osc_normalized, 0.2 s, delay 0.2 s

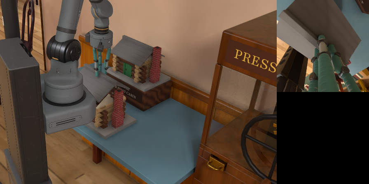R 334 275 244, -1 0 -100, 97 25 0, 26. Base. Camera -308 -1050 997, 47 73 -50, 86 -51 7

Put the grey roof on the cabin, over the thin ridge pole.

[-0.005, 0.001, -0.005, 0.000, 0.000, 0.000, 0.81, 0.000, 0.000, 0.000]
